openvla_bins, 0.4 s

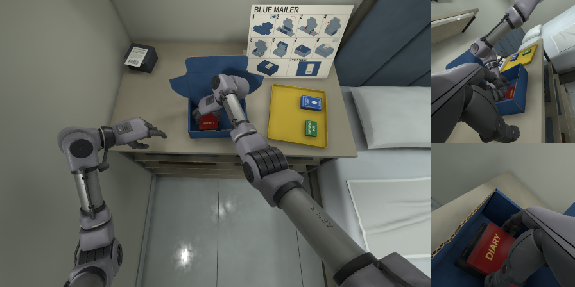R -31 -107 833, 0 37 93, -100 4 -1, 80, tips 15 1 124, 25 95 125, 5 96 125, -12 43 55, -28 40 51. L -213 -12 651, 30 19 93, -83 54 15, 40, tips 15 -9 124, 24 -84 126, 5 -43 74, -11 -40 66, -27 -38 59. Base. Head -9 69. Camera 1576, 0 -36 -93

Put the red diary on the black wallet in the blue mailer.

128 128 128 128 128 128 216 126 109 128 129 139 127 128 137 128 128 128 128 128 128 128 128 128 128 128 128 128 106 128 128 128 128 128 128 128 128 128 128 128 128 128 128 128 128 128 128 128 128
